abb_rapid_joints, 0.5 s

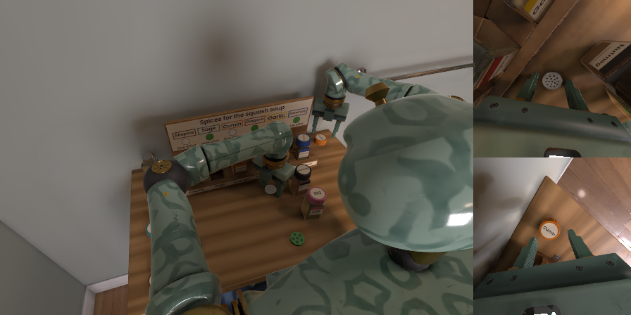R joints 111 33 -102 60 -113 105 -147, 651 -289 55, 0 0 -100, -65 -76 0, 61. L joints 101 9 -90 91 121 -108 56, 492 -17 14, 1 0 -100, -87 -50 -1, 53. Torso joints 218. Base. Camera 60 209 609, 70 -19 -69, -28 -96 -2
T_ROB_R: MoveAbsJ [111.5,33.3,-102.1,60.1,-113.2,104.8,-147.0], vmax, fine, tool0;
T_ROB_R: g_MoveTo 60.6;
T_ROB_L: MoveAbsJ [100.6,9.5,-90.3,90.7,120.9,-108.0,55.5], vmax, fine, tool0;
T_ROB_L: g_MoveTo 52.6;
Set_torso [217.9];
Set_base [0.0,0.0,0.0];

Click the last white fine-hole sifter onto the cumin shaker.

T_ROB_L: MoveAbsJ [100.4,9.3,-90.3,90.5,120.8,-107.8,55.4], vmax, fine, tool0;
T_ROB_L: g_MoveTo 24.6;
